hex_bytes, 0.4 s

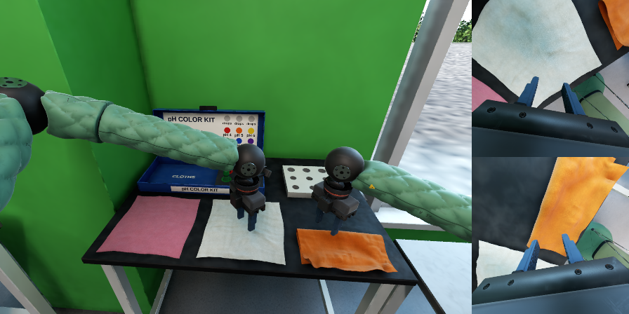R 266 496 462, 0 100 0, 51 0 -86, 46. L 29 494 476, 0 100 0, 53 0 -85, 46. Base. Camera 1387, 0 50 87, 100 0 0

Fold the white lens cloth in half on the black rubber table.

67A59D7FE800811B6E95D7045DE80580F809B58942800800800
